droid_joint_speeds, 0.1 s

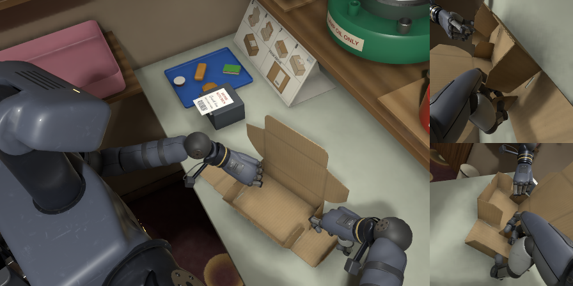R joints 34 44 -41 84 95 -75 -75, 489 -212 62, 0 10 -99, -5 99 10, 29, tips 15 17 107, 16 79 108, 6 44 74, -10 40 66, -21 39 60. L joints 12 24 -35 105 36 -50 -60, 506 69 30, 58 5 -81, -10 100 -1, 0, tips 16 -37 106, 19 -50 107, 7 -45 61, -10 -43 56, -22 -41 51. Torso joints 756. Base. Camera 42 -448 1064, 35 52 -78, 75 -65 -10

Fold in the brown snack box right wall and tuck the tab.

[-0.01, -0.01, 0.00, -0.03, 0.00, 0.00, -0.03, 0.68, 0.000, 0.000, 0.000, -0.002, -0.018, -0.001, 0.000, 0.000, 0.000, 0.000, 0.000, 0.000, 0.000, 0.000, 0.000, 0.00, 0.00, 0.00, 0.00, -0.01, 0.00, 0.00, 1.00, 0.000, 0.000, 0.000, 0.000, 0.000, 0.000, 0.000, 0.000, 0.000, 0.000, 0.000, 0.000, 0.000, 0.000, 0.000, 0.000, 0.000, 0.000, 0.00]
